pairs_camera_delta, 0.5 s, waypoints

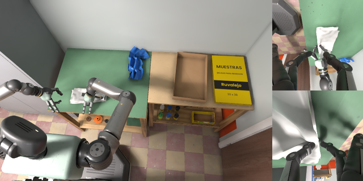R -382 88 1462, -34 43 83, 1 89 -46, 13, tips 0 -16 144, 23 99 133, 0 15 147, -23 102 130. L -545 51 1320, 50 26 83, 8 -97 25, 30, tips 0 25 145, 23 -103 129, 0 -23 147, -23 -103 129. Base. Camera 2150, -6 -43 -90

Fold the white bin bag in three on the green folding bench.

R: position x=+0 y=-1 z=-2 rotation rx=-0.1 ry=-0.3 rz=-0.6 grip=+6 thumb thumb_x=+0 thumb_y=-5 thumb_z=+2 index index_x=+0 index_y=+4 index_z=-3 middle middle_x=+0 middle_y=+0 middle_z=+0 ring ring_x=+0 ring_y=+1 ring_z=-1 | L: position x=-1 y=-1 z=+0 grip=+1 thumb thumb_x=+0 thumb_y=-1 thumb_z=+0 index index_x=+0 index_y=+0 index_z=+0 middle middle_x=+0 middle_y=+0 middle_z=+0 ring ring_x=+0 ring_y=-1 ring_z=+0 | base forward=+1 left=+0 turn_left=+0.0
